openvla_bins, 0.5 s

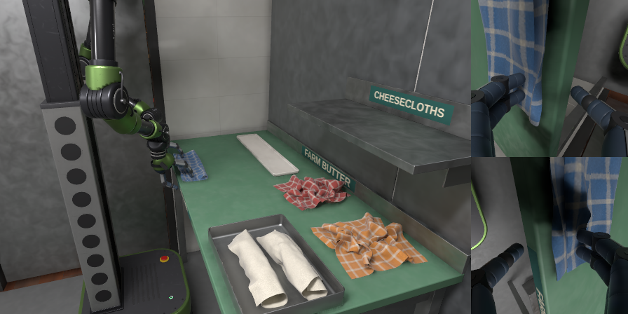R -220 97 1330, 59 64 48, 74 -67 -1, 65, tips 0 -41 145, 12 41 147, -12 41 147. L -289 16 1524, 59 65 48, -74 67 2, 56, tips 0 36 145, 12 -38 146, -12 -38 146. Base. Camera 1393, -1 -92 -39

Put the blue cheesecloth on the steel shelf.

124 126 126 128 128 128 87 128 137 128 128 122 128 128 122 128 124 125 126 128 128 128 90 128 124 128 128 131 128 128 132 128 128 128 128
